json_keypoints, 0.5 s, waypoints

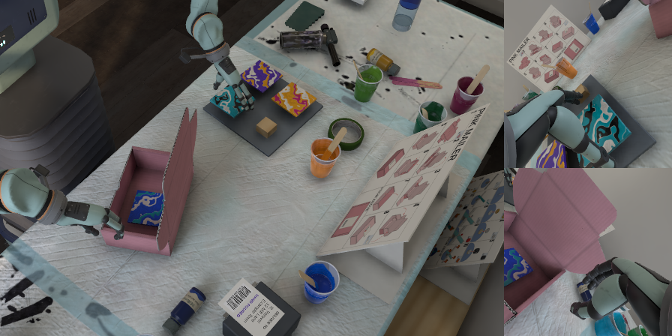R 483 -233 162, 19 9 -98, 89 41 21, 34, tips 13 16 105, 18 62 105, 3 62 105. L 462 294 52, 0 0 -100, -98 19 0, 81, tips 12 12 103, 20 -108 94, 4 -108 101. Base. Camera 928 -532 1089, -24 52 -82, 88 48 5
{"right": {"points": [460.6, -243.8, 279.7, 459.1, -244.4, 156.7, 507.1, -222.2, 167.9], "thumb": [12.9, 15.8, 104.7], "index": [17.9, 62.5, 105.2], "middle": [3.4, 62.3, 105.2]}, "left": {"points": [461.4, 293.6, 171.9, 412.3, 303.0, 51.8, 511.1, 284.2, 52.0], "thumb": [11.5, 11.9, 102.6], "index": [20.4, -107.5, 94.3], "middle": [3.7, -108.3, 100.7]}, "base": [0.0, 0.0, 0.000]}

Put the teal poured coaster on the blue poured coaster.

{"right": {"points": [460.1, -244.8, 279.7, 459.1, -245.2, 156.7, 506.5, -222.8, 167.9], "thumb": [12.9, 16.0, 104.6], "index": [17.8, 62.3, 105.2], "middle": [4.1, 62.2, 104.6]}, "left": {"points": [461.2, 293.6, 155.9, 412.3, 303.0, 35.7, 511.1, 284.2, 36.1], "thumb": [11.4, 12.3, 102.6], "index": [20.5, -107.7, 94.4], "middle": [3.6, -108.9, 100.3]}, "base": [0.2, 0.2, -0.001]}
